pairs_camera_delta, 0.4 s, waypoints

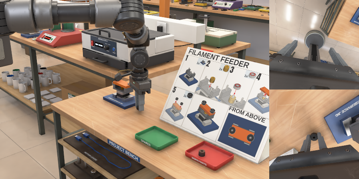R 21 69 1409, 1 93 36, -37 -33 87, 24. L -458 -296 1505, 1 93 36, 73 24 -64, 110. Base. Camera 596, -1 -93 -36

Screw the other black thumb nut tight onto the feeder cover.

R: position x=+0 y=-58 z=-22 rotation rx=-0.7 ry=-40.0 rz=-15.4 grip=-24 | L: position x=+0 y=+0 z=+0 | base forward=+0 left=+0 turn_left=+0.0
